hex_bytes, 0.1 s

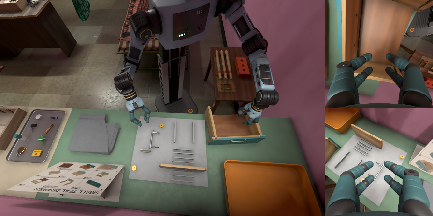R -143 683 295, 30 77 -57, -89 0 -46, 22, tips 18 -19 131, 19 19 131, -19 19 131, -19 -19 131. L 430 797 347, -1 100 0, -26 0 97, 29, tips 19 23 131, 19 -22 131, -19 -23 131, -19 23 131. Base. Camera 947, -5 88 47, 100 6 0

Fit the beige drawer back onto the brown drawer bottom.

800800800800800800CC28008008008008008008008008008008008007FC7F68027FD7F9800BCC8008008008008008008008008008008008008596DB7A4
